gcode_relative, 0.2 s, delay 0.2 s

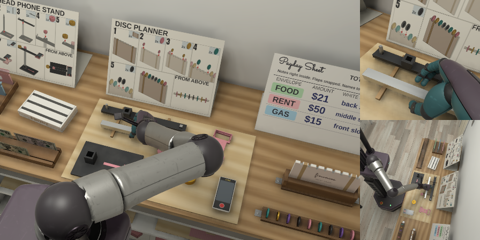R 602 72 42, 0 41 -91, 100 0 0, 38, tips 15 20 124, 24 73 125, 6 73 125, -10 40 66, -21 39 59. Base. Camera -233 -294 1359, 57 13 -81, 27 -96 3

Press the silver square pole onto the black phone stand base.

G91 G1 X0.2 Y-0.5 Z-0.5 A0.0 B0.0 C0.0 S38.3
